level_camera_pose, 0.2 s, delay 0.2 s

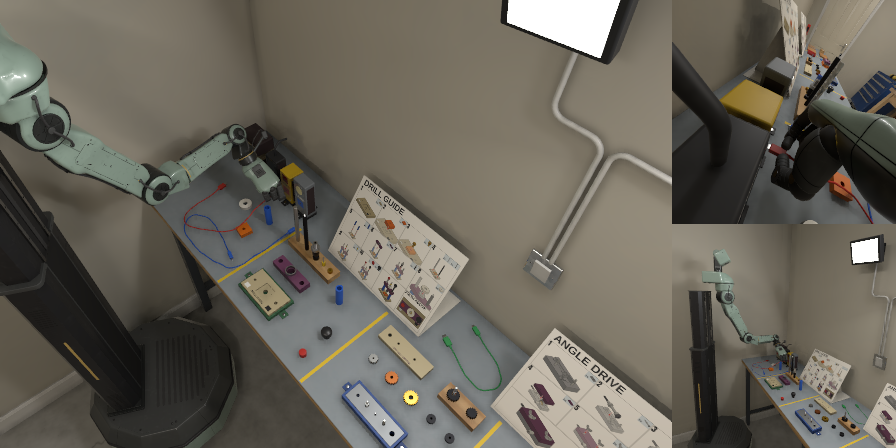R -210 1321 1216, 18 98 8, 58 -4 -82, 2, tips 23 40 129, 25 67 131, 8 54 75, -14 52 67. Base. Camera 1379, 0 77 64, 100 0 0
R448830554518598508558496418002t500500500i500500500m500500500r500500500 B500500500

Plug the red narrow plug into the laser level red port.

R449831554518598508557496418000t501509497i502491494
